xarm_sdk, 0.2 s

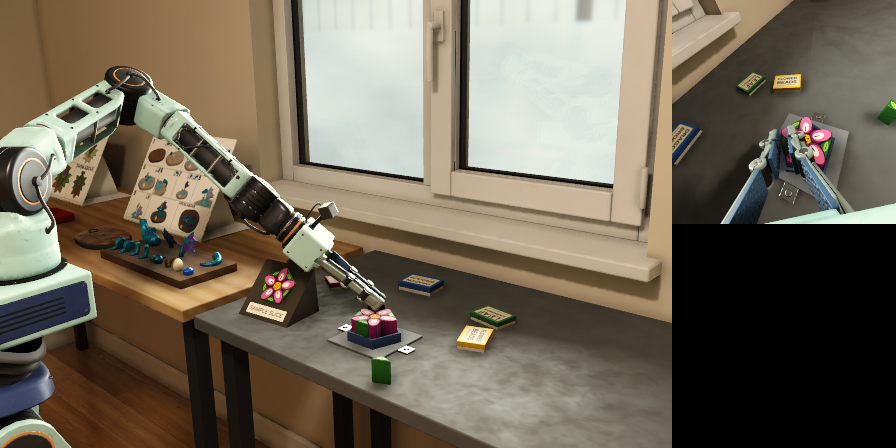R 521 -327 871, 40 -64 -66, -83 -56 4, 12. Base. Camera -398 -1093 1343, 71 66 -27, 67 -74 -4
arm.set_servo_cartesian([521.2, -326.7, 870.8, 176.6, -48.8, -53.4])
arm.set_gripper_position(72)
base.move(0.0, 0.0, 0.0)

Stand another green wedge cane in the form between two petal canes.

arm.set_servo_cartesian([521.1, -326.7, 871.0, 176.6, -48.8, -53.9])
arm.set_gripper_position(135)
base.move(0.0, -0.2, 0.0)
